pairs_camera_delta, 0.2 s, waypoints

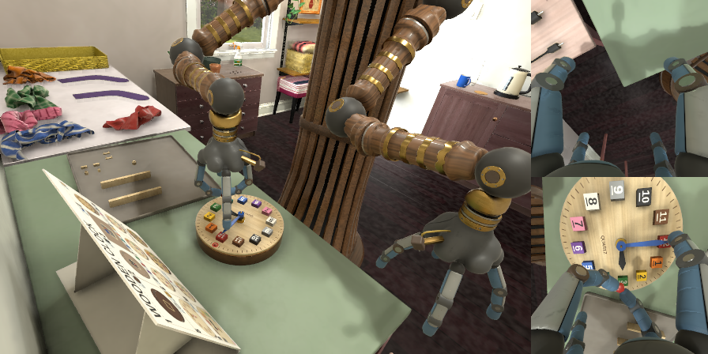R -118 51 834, -10 83 55, -98 2 -21, 9, tips 0 -15 162, 116 0 177, 0 14 162, -116 0 177. L 358 229 633, -10 83 54, -86 -34 37, 195, tips 0 110 179, 110 0 179, 0 -110 179, -110 0 179. Base. Camera 603, 10 -83 -54

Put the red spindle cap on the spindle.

R: position x=+39 y=+28 z=-17 rotation rx=-0.7 ry=+0.7 rz=+0.6 grip=-9 thumb thumb_x=+0 thumb_y=+6 thumb_z=-5 index index_x=+0 index_y=+0 index_z=+0 middle middle_x=+0 middle_y=-10 middle_z=-7 ring ring_x=+0 ring_y=+0 ring_z=+0 | L: position x=+0 y=+0 z=+0 | base forward=+0 left=+0 turn_left=+0.0
